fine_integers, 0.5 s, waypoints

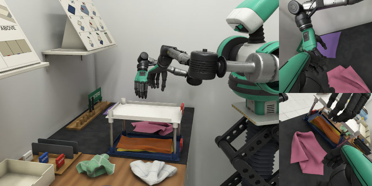R 494 -338 151, 0 0 -100, 11 99 0, 41, tips 15 19 125, 21 75 126, 4 75 125, -12 76 122, -28 78 109. L 427 -192 229, 0 -2 -100, -37 93 -2, 47, tips 15 -18 124, 21 -78 125, 4 -81 125, -13 -78 122, -28 -80 109. Base. Camera 604 1191 556, -5 -97 -25, -100 5 0
49418,-33839,15149,-1733,-31350,66,4088,1468,1899,12452,2070,7462,12575,418,7512,12544,-1203,7557,12166,-2755,7774,10919,42749,-19174,22930,5977,-30800,276,4663,1504,-1801,12433,2077,-7830,12545,410,-8096,12511,-1251,-7842,12171,-2777,-7999,10942,0,0,0

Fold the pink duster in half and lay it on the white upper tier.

52657,-32376,13347,77,-31441,121,4125,1473,1868,12456,2066,7513,12596,422,7491,12569,-1206,7607,12162,-2748,7759,10919,42267,-24929,15728,6150,-30726,171,2964,1548,-2596,12328,2076,-7220,12494,409,-7608,12511,-1251,-7607,12171,-2778,-7771,10942,-2,4,-3
